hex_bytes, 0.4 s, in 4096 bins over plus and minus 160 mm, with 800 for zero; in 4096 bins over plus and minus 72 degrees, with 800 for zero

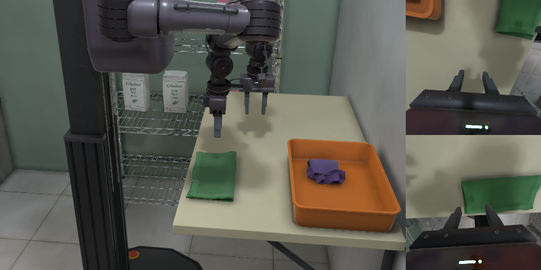R 46 638 1297, 0 100 0, -8 0 -100, 56. L 173 635 1430, 0 100 0, -100 0 5, 43. Base. Camera 1531, 0 45 89, 100 0 0

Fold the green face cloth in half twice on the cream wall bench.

7C780993F80080C80E7D18008008008008008009B8800800800
